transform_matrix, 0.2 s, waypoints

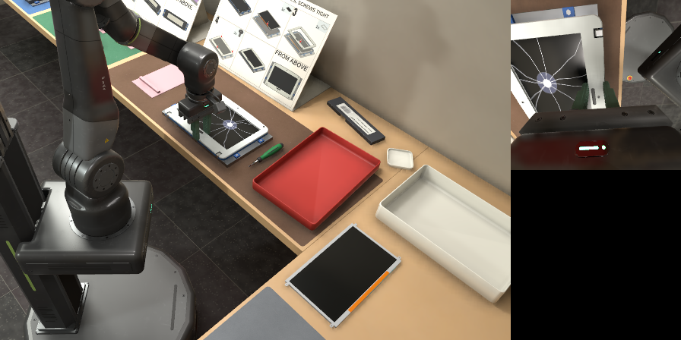R 307 202 35, 0 0 -100, -75 -66 0, 26. Base. Camera 370 -765 900, 7 69 -72, 100 -4 5
matrix: 0.659 -0.753 -0.004 0.307 -0.753 -0.659 0.000 0.202 -0.003 0.002 -1.000 0.035; gripper: 0.026
base: 0.000 0.000 0.000

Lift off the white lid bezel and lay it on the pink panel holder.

matrix: 0.658 -0.753 -0.003 0.307 -0.753 -0.658 0.000 0.201 -0.002 0.002 -1.000 0.040; gripper: 0.000
